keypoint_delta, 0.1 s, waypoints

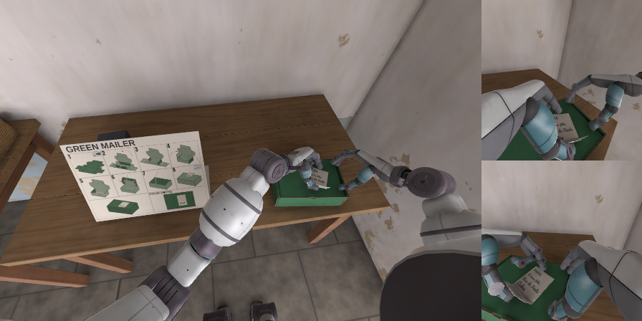R 366 638 387, -53 84 8, -1 -10 100, 80, tips 22 8 153, 29 108 155, 6 108 155. L 279 632 381, 65 73 -21, -35 4 -93, 49, tips 22 -7 152, 21 -99 155, 9 -54 93. Base. Camera 743, 0 82 57, 100 0 0

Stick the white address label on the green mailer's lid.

R499506500501500496499499504t496498500i500500500m500500500 L501509513501484484498499473t500493501i500500500m499500500 B500500500
